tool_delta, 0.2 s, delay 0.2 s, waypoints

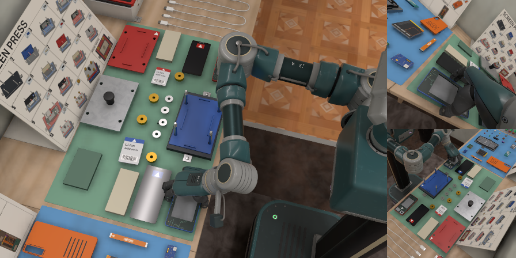R 5 1033 372, -1 100 1, -97 -1 26, 78, tips 15 0 125, 24 93 126, 6 93 125, -10 40 66, -21 39 59. Base. Camera 1051, 2 87 49, 100 -2 0

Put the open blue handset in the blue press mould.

R500500500500500500492t500503500i500493500m500498500r500500500l500500500 B500500500
